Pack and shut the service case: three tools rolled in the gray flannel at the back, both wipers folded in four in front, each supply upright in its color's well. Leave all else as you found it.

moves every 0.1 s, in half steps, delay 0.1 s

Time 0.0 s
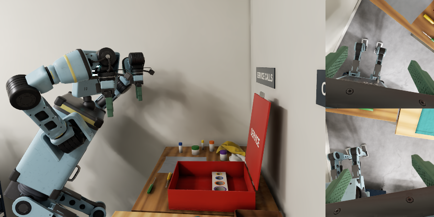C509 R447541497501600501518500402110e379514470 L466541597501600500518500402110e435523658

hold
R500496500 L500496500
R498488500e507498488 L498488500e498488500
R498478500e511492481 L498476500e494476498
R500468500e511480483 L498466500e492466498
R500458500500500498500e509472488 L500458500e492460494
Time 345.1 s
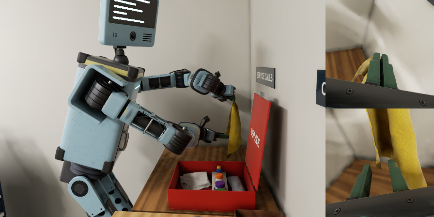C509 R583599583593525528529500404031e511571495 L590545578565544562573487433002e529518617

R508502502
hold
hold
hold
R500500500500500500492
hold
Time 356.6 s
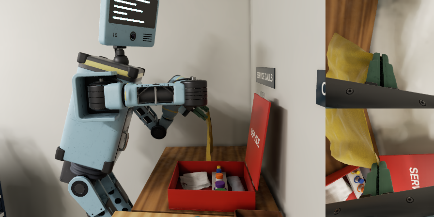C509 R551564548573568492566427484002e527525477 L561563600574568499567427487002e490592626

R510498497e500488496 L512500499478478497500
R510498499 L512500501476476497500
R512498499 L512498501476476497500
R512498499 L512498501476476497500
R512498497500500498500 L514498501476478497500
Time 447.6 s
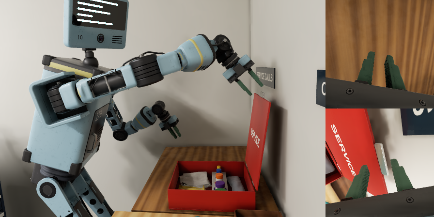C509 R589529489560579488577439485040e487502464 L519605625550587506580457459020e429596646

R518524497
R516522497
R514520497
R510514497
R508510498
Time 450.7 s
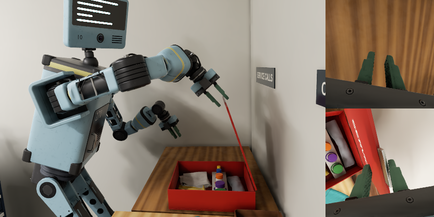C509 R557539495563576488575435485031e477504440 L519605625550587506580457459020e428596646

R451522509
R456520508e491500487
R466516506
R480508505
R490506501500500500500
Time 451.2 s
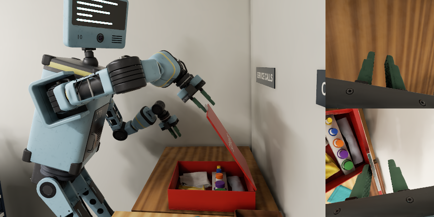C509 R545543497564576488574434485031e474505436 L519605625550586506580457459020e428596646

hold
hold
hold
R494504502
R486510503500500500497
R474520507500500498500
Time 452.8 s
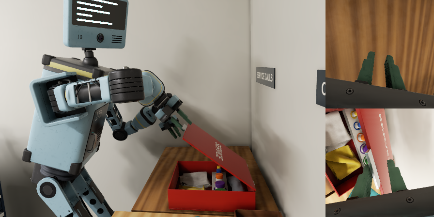C509 R522563502567573487572432486028e474513434 L519605625550587506580457459020e428596646

R468550506
R470550506e510526509
R474550505e509524511
R476550505
R478550505500500498500
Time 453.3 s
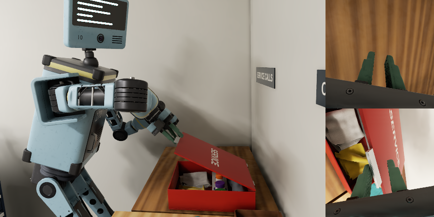C509 R514577504567573487571431486028e476521436 L519606625550587506580457459020e429596646

R478550505
R482548505
R484546503
R486546503e503526510
R488542503e503522510
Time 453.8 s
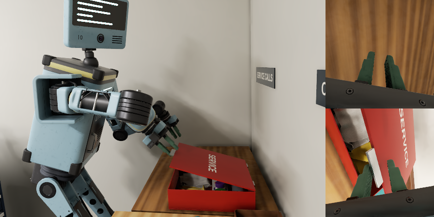C509 R509590505568572487570430486028e478530438 L519605625550587506580457459020e429596646

R492540504500500498500e503524512
R492536502
R494530502
R496522500
R498516500
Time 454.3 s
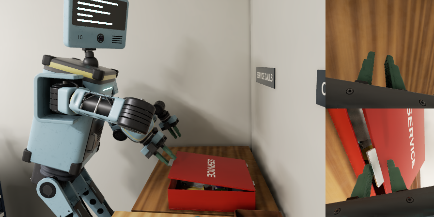C509 R506601505569571487570430486028e478536440 L519605625550587506580457459020e429596646

hold
hold
hold
R500502500
R500506500
R498514500
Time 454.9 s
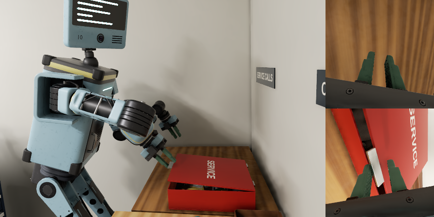C509 R506603505569571487570430486028e478538441 L519605625550587506580457459020e429596646

R498520500
R498524500
R498522502
R498520502
R498520500
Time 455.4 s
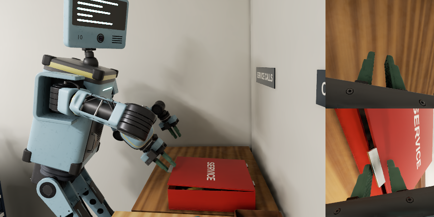C509 R505608505569571487570430486028e478541442 L519605625550587506580457459020e429596646

R500518500500500498500
R500516500
R498516500e502504506
R498516500
R498514500
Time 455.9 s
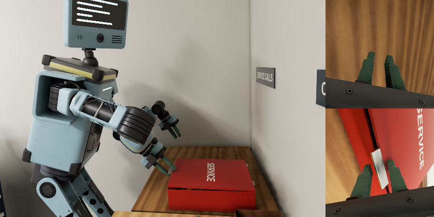C509 R505612505570570486568428486029e478544443 L519605625550587506580457459020e428596646

R498512500
hold
hold
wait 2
R498506500
R498508500
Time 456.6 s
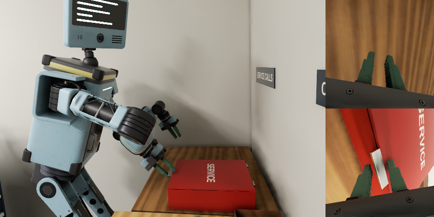C509 R505613505570570486568428487029e478544443 L519605625550587506580457459020e428596646

R498510500
R500512500
R500514500
hold
R500516500
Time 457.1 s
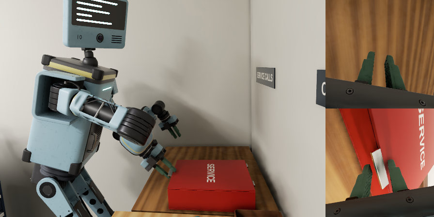C509 R505614505571569486568428487030e478545443 L519605625550586506580457459020e428596646

hold
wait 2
R498518500
R498520500
R498522500
R498524498
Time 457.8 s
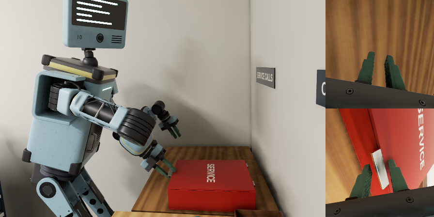C509 R505614506572568486567427487031e478545444 L519605625550586506580457459020e428596646

R498528498502500508507
hold
R500530498
hold
hold
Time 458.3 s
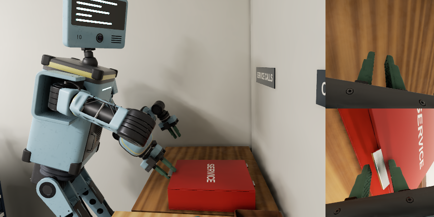C509 R505614506573567485565426487032e478546444 L518605625550586506580457459020e428596646

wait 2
R498528498503498514500
R498526498
R498524498503496516500
R498520498503496518500
R498520498503498516500
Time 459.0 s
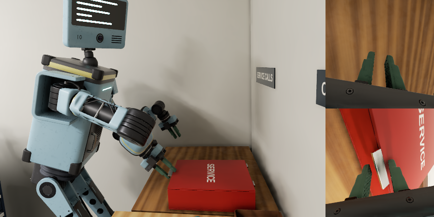C509 R505614506571569486568428487031e478545443 L518605625550586506580457459020e428596646

R498520498503500512500
hold
hold
R498518498
R498516498
R498512498502500504500
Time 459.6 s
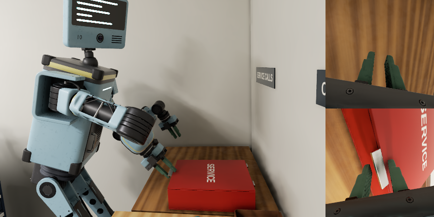C509 R505614506568572487571430486030e477544442 L519605625550586506580457459020e428596646

R498508498500500502500
R498502498500500500500
R498498498500500500500
R498496498500500498500
R500496500
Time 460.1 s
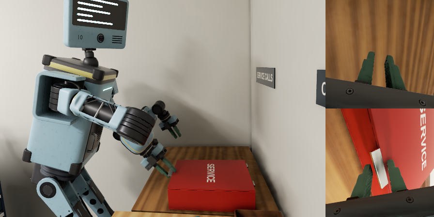C509 R505613505569571487570430486028e477544442 L519605625550586506580457459020e429596646

hold
hold
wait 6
R500498500
R500496500
R500494500e506492504
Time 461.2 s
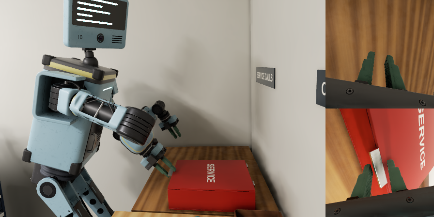C509 R505612505570571487569429486028e477544442 L519605625550586506580457459020e429596646

R500492500
R500492500
R500494500
R500496500
hold
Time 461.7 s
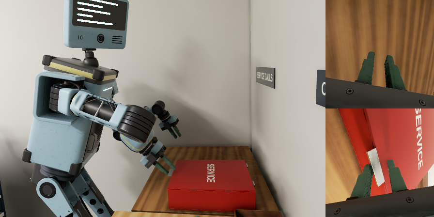C509 R505611505569571487569429486028e478542442 L519605625550586506580457459020e429596646

hold
hold
R500500500
R500502500500500500503
R498502500
R492500502500500502507 L500502500500500500503
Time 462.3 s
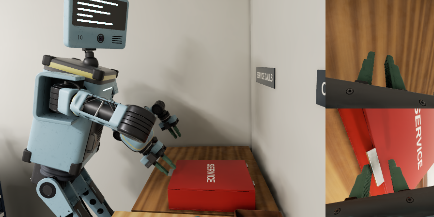C509 R505611505569571487569429486032e478542442 L519605625550586506580457459020e429596646

R484492503500500504500
R480482503502500508513 L500500500500500500516
R482470503503500516500
R484458503503500524515 L500500500500500500520
R486450501504500528500
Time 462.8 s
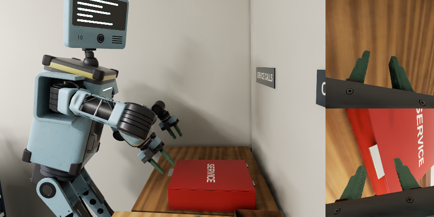C509 R501606506563577488576436485058e478540441 L519605625550586506580457459042e429596646

R486444499506500530515 L500500500500500500523
R490440495504500528500e491444477
R494438494503500522512e491446479 L500500500500500500519
R498438492503500518500e487452479
R499440490503500516511 L500500500500500500516
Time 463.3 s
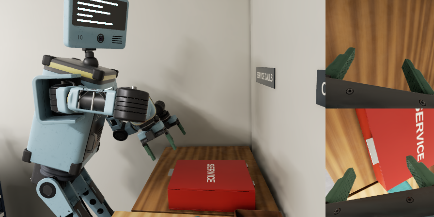C509 R498589506542590492589457483092e476527435 L519605625550586506580457459089e429596646

R501440486501500514500
R501446488501500514505 L500500500500500500506
R502458492501500510500
R502474496502500506500
R500488498
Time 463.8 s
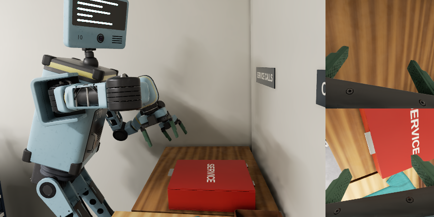C509 R498576503531595494593468482108e472518430 L519605625550586506580456459108e429596646

R500496498
hold
hold
hold
hold
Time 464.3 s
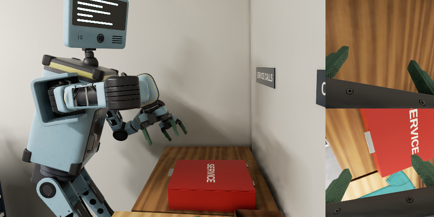C509 R498574503531595495593469482108e471517430 L519605625550586506580457459108e429596646

hold
hold
hold
hold
hold
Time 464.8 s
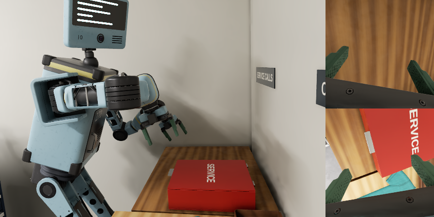C509 R498575503531595495593469482108e471517430 L519605625550586506580456459108e429596646

done
